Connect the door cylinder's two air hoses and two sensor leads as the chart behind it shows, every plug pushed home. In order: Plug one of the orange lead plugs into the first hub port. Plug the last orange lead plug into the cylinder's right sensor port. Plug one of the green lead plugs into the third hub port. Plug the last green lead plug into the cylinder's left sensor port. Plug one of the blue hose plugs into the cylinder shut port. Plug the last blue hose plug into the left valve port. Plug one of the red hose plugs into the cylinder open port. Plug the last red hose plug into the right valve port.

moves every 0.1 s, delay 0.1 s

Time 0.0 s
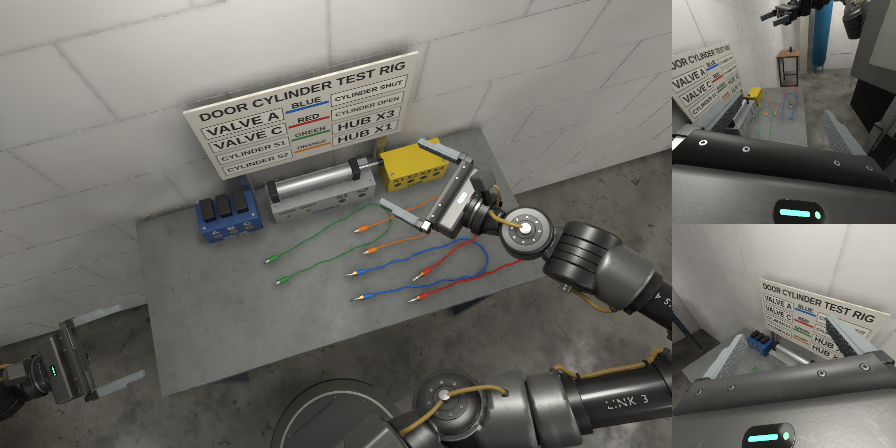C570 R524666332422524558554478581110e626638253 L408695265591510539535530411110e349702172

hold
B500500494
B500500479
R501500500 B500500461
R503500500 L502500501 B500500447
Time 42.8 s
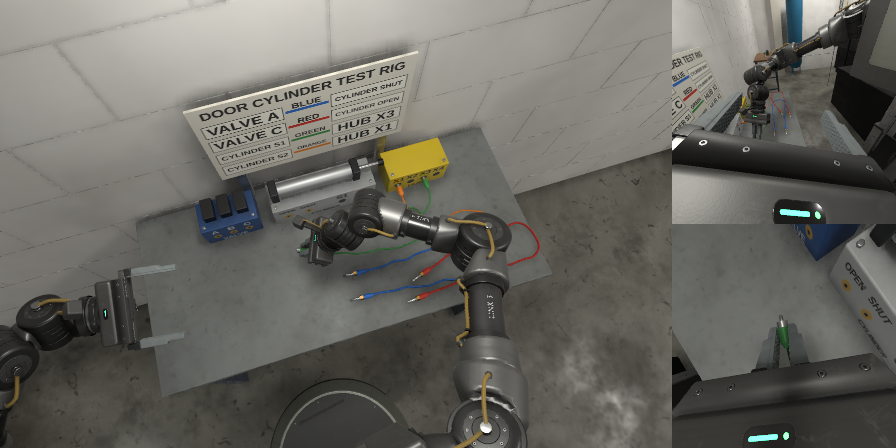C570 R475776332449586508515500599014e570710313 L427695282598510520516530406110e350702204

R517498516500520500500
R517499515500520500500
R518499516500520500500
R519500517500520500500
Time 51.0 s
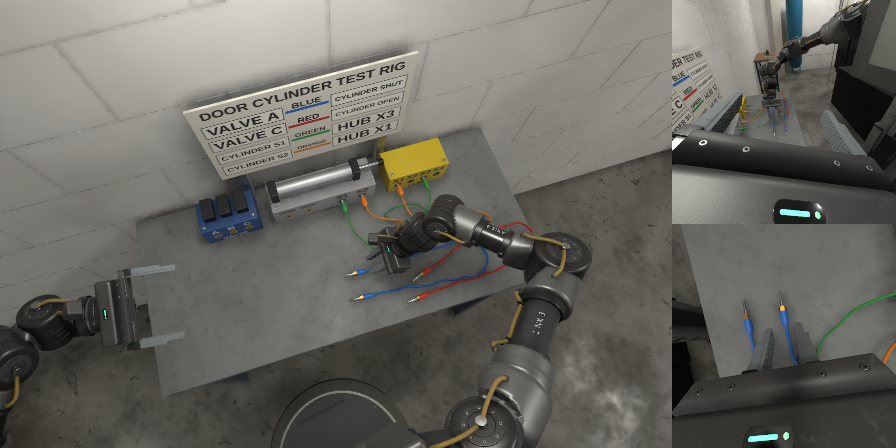C570 R518785323451586487474500597029e601705302 L427695282598510520516530406110e350702203

R494510499e494503503
R489520497
R485526495500500499500
R485525495
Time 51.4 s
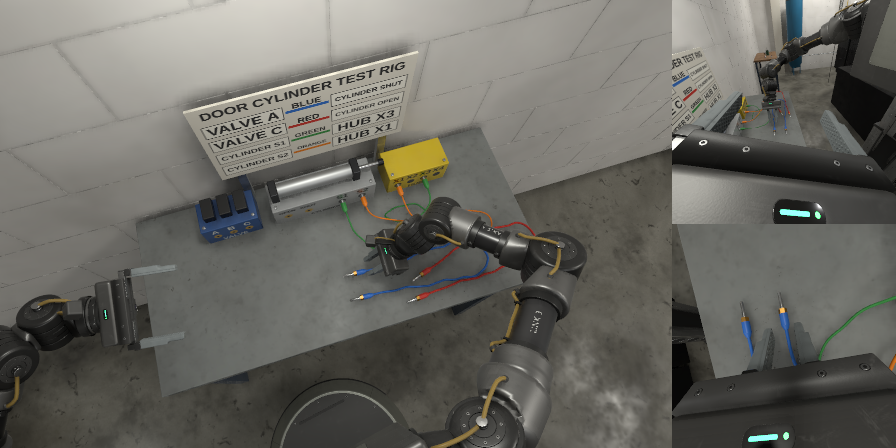C570 R515791322452587487474500597029e597708303 L427695282598510520516530406110e350702203

R488521497
R492515497
R496507499
hold
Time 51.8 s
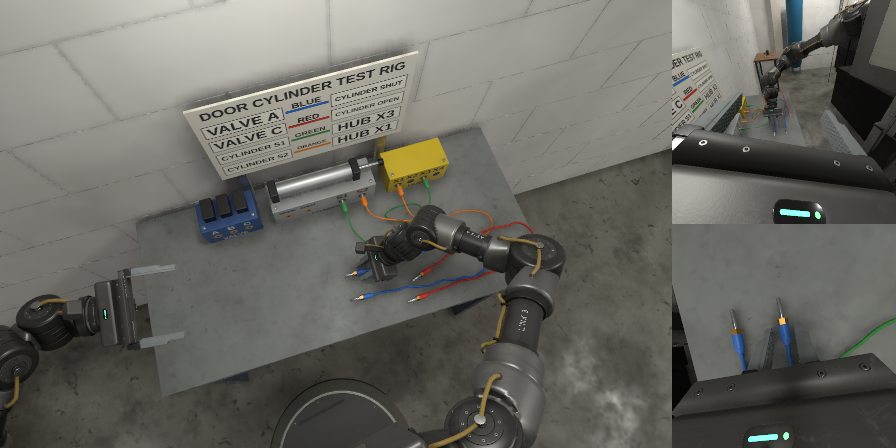C570 R511798321452587487474501597029e593712303 L427695282598510520516530406110e350702203

hold
hold
R500499500500500500472
hold
hold
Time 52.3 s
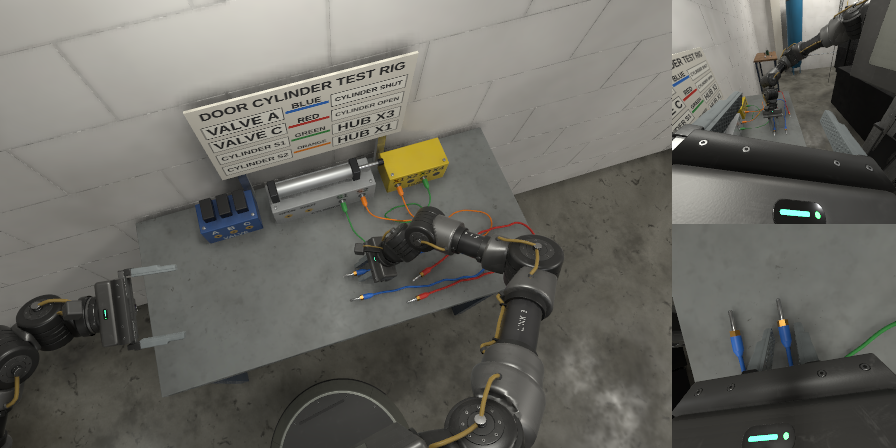C570 R510798321452587487475500597016e593712303 L427695282598510520516530406110e350702203

hold
hold
hold
R498490501500501500500
R495480503500502500500
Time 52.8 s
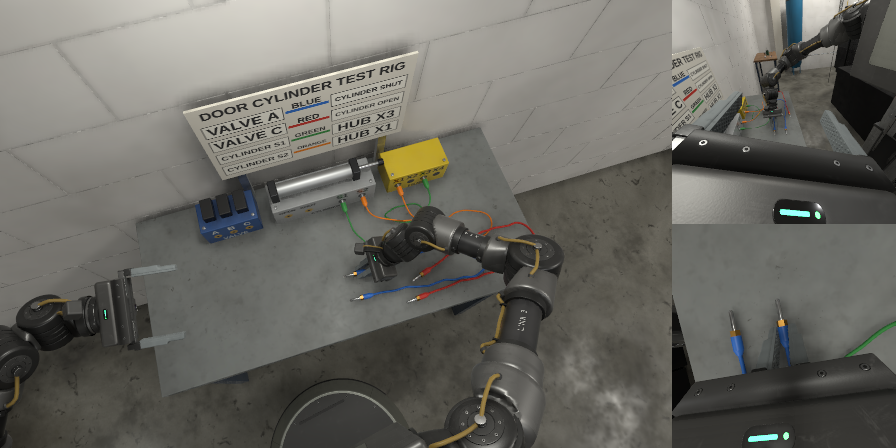C570 R510798321452587487475500597014e593712303 L427695282598510520516530406110e350702203

R493472506500508500500
R492471507500515500500
R491473508500518500500
R490476509500519501500
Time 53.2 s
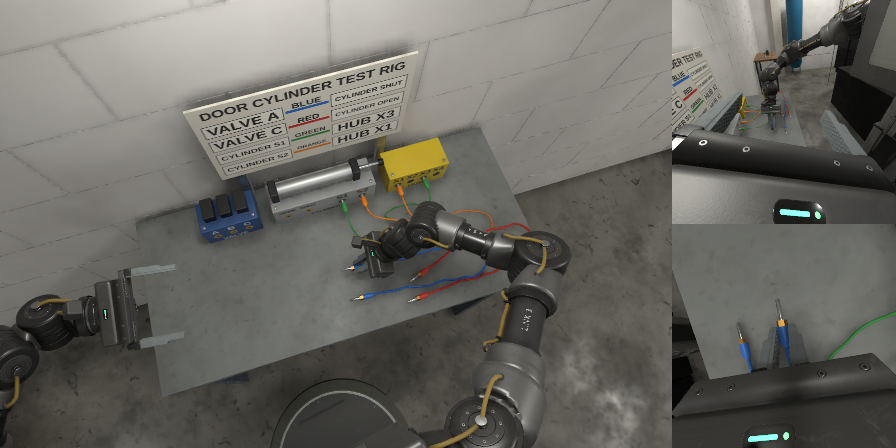C570 R507787324451587495489500599014e596708304 L427695282598510520516530406110e350702203

R489480510500519500500
R488483510500519500500
R486486511500519500500
R486488512501519500500
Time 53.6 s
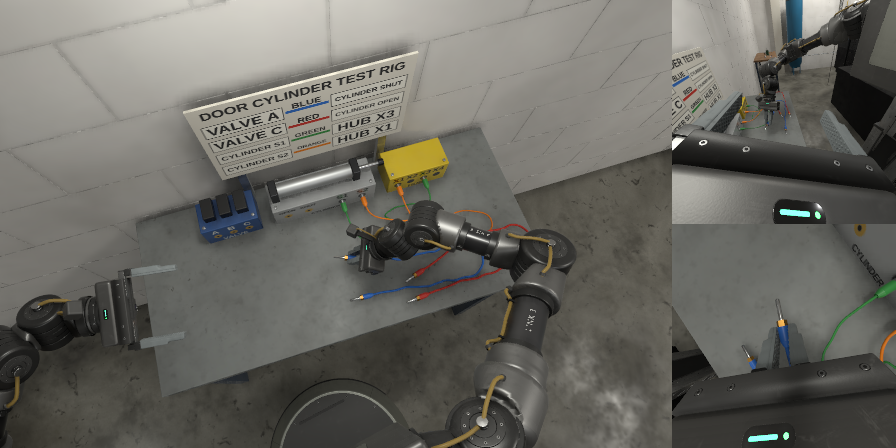C570 R503779328451587508516500599014e594707305 L427695282598510520516530406110e350702203

R485491512501519500500
R485493512500519500500
R485495512500519500500
R485497513500519500500
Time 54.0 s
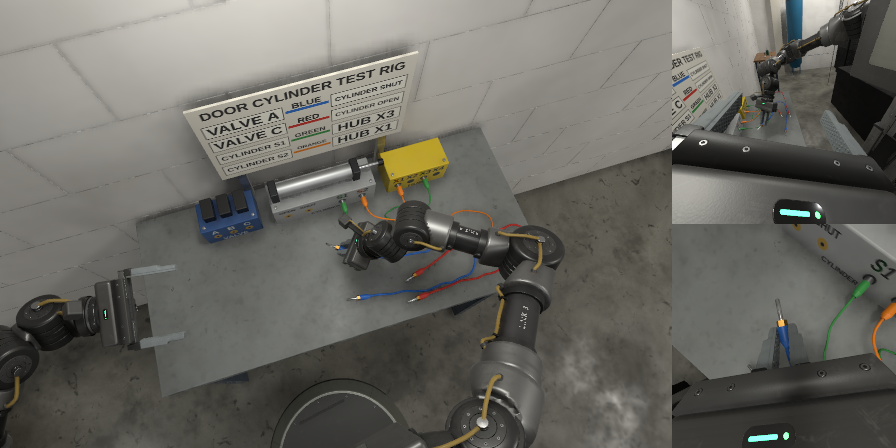C570 R497776333455587521542500591014e588709308 L427695282598510520516530406110e350702203

R484499512500519500500
R484500512501519500500
R485502513501519500500
R485503513500519500500
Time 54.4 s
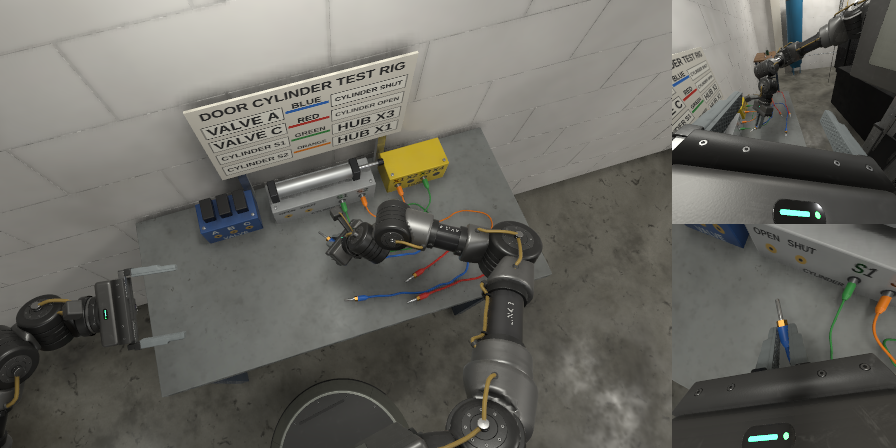C570 R490775338462586533565500576014e578711311 L427695282598510520516530406110e350702203

R486505513500519499500
R486507513500519499500
R486511514500519500500
R487514514500519500500
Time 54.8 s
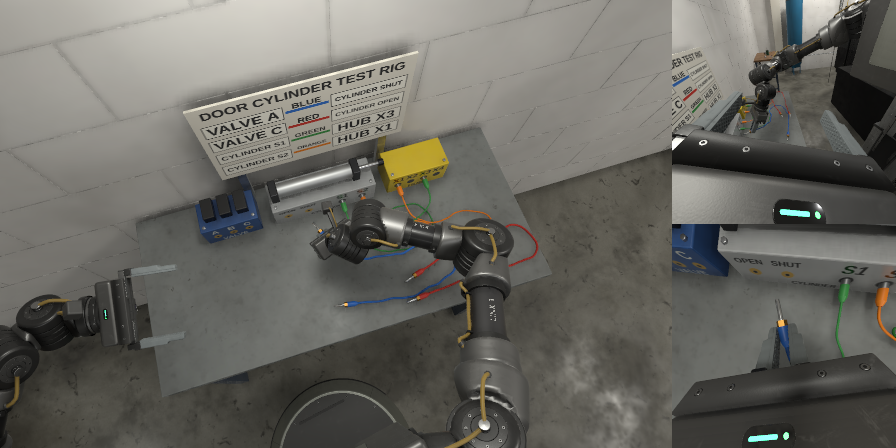C570 R484778343472587541583500555014e564714312 L427695282598510520516530406110e350702203

R490519514501519500500
R491522514501518500500
R493523512500512500500
R495519509500505500500
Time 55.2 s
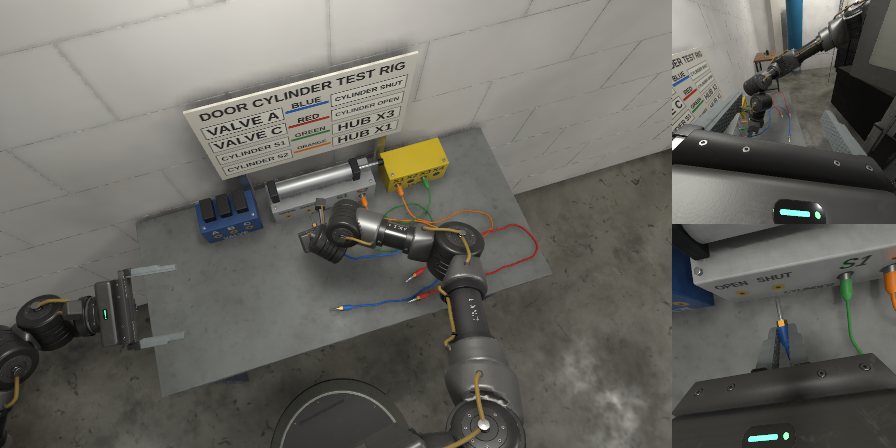C570 R480786349484587547595500532014e553719311 L427695282598510520516530406110e350702203

R498512505
hold
R501500500500500500500
hold
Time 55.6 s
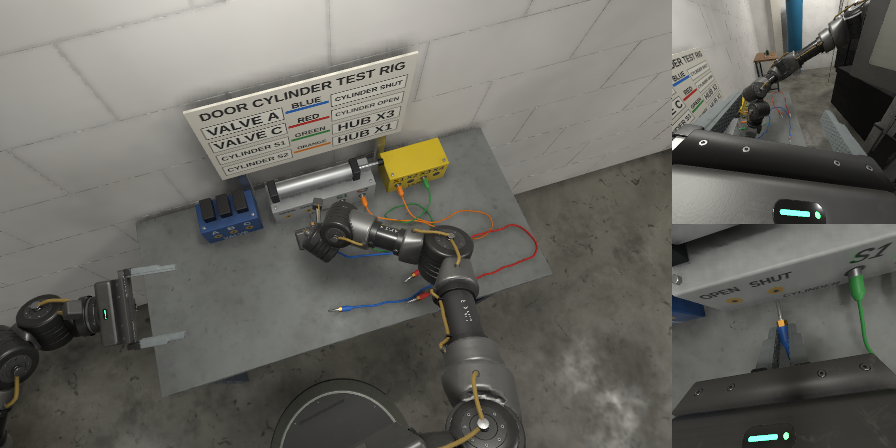C570 R479790351485587548595500530014e552720311 L427695282598510520516530406110e350702203

hold
hold
hold
hold
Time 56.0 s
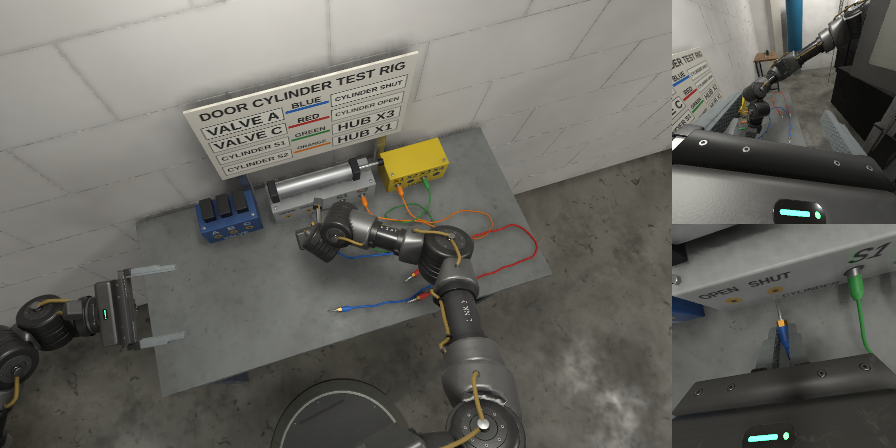C570 R479790351485587548595500530014e552720311 L427695282598510520516530406110e350702203

R498500503
R497500506
R496500510
R496499512
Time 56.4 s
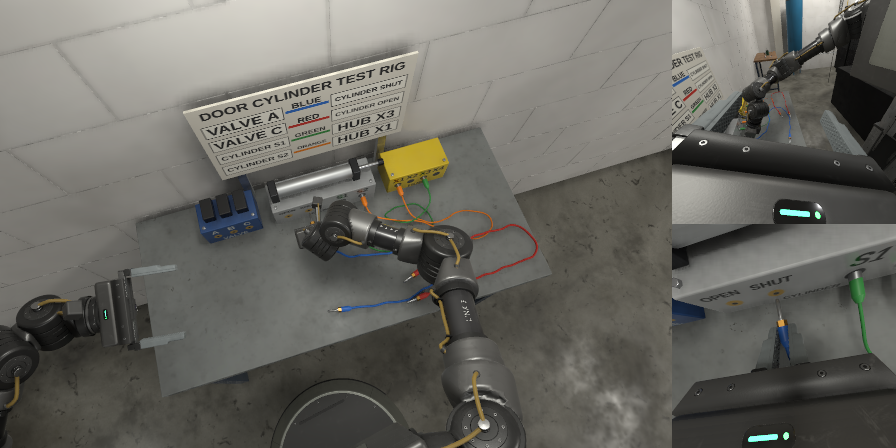C570 R478790353485587548595500530014e551719311 L427695282598510520516530406110e350702203

R496499513
R495499515
R495500514
R495500514
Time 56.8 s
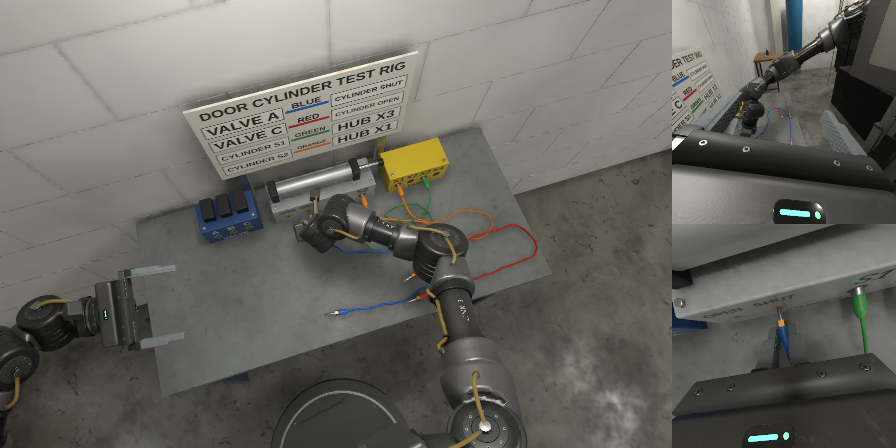C570 R477790358485587547595500530014e548718312 L427695282598510520516530406110e350702204

R496500513
R496500513
R496500512
R496500510
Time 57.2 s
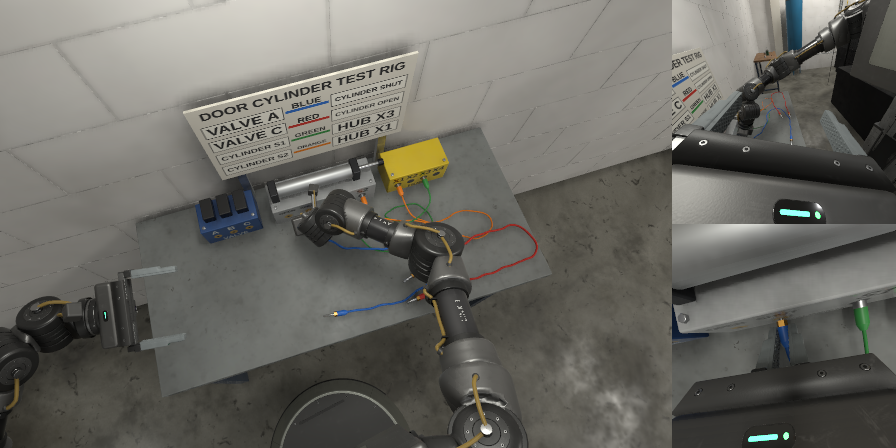C570 R476790361485587547595500530014e546717312 L427695281598510520516530406110e350702203

R497500509
hold
hold
R498500503
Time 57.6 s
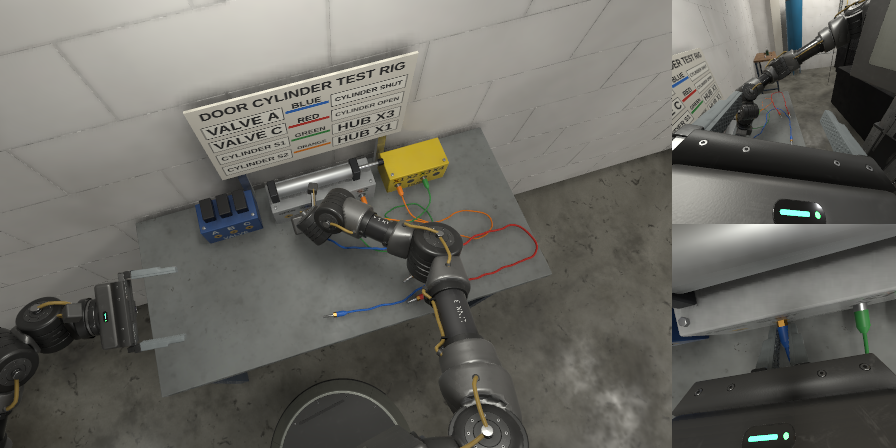C570 R476790361486587546595500530014e546717312 L427694281598510520516530406110e350702203

R500500498
R500500497
hold
R500500498500500500500
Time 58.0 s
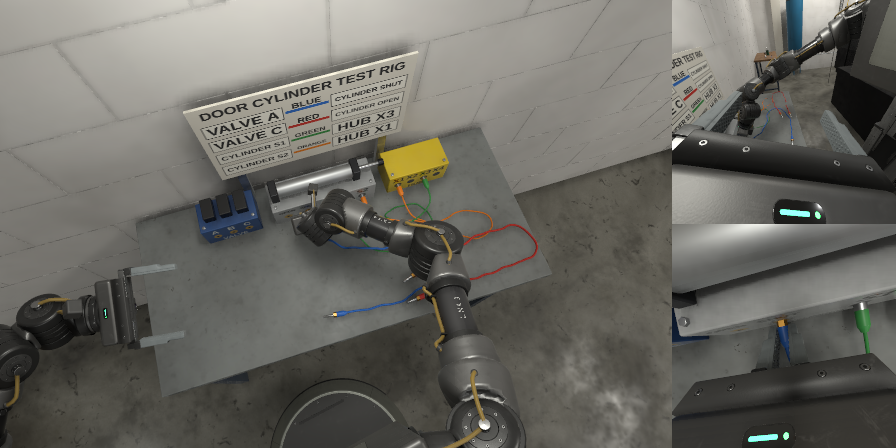C570 R476790361485587548595500530014e547717312 L427695282598510520516530406110e350702204

hold
hold
R499500498500500500515
R499500499
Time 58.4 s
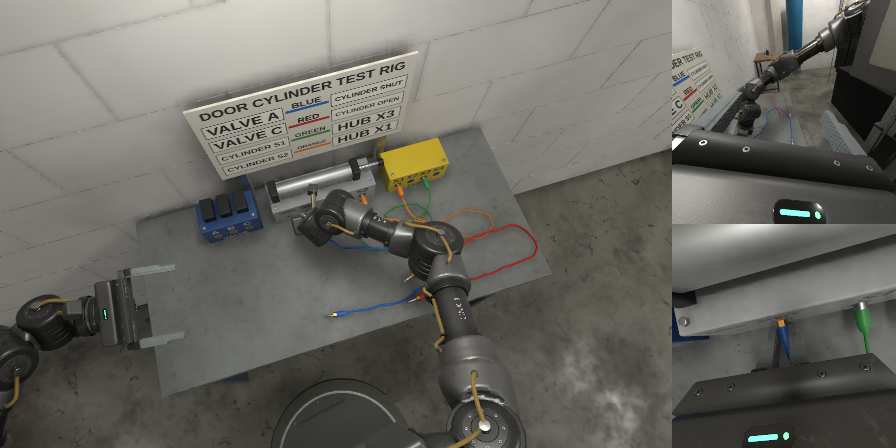C570 R476790361485587548595500530014e547717312 L427695282598510520516530406110e350702203

hold
hold
hold
hold
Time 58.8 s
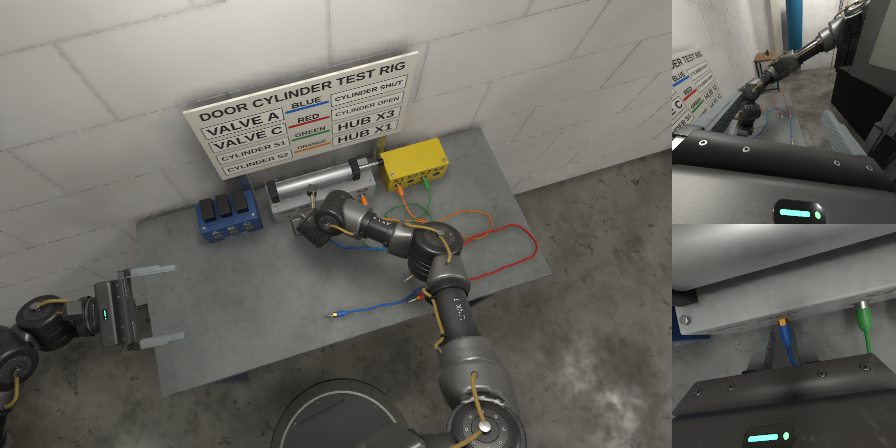C570 R475790361485587548595500530029e547718312 L427695282598510520516530406110e350702203

hold
hold
R502492496
R503483492
R504473487
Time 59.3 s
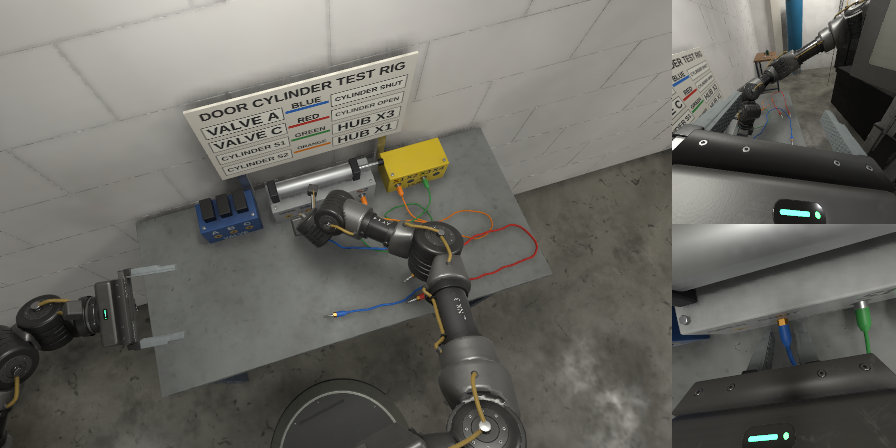C570 R476788360485587548595500530029e548717313 L427695282598510520516530406110e350702203

R505468482
R507462477e505481509
R508462474e503470513
R509470472e501467513
